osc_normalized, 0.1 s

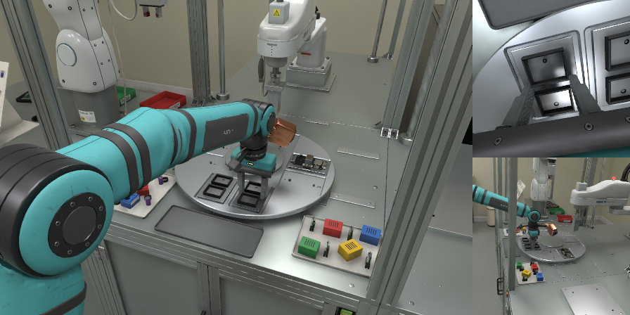R 713 -349 50, 0 0 -100, 37 93 0, 52. Base. Camera -47 -308 647, 84 0 -54, 0 -100 0

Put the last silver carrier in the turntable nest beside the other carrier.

[0.000, 0.000, 0.000, 0.000, 0.000, 0.000, -0.22, 0.000, 0.000, 0.000]
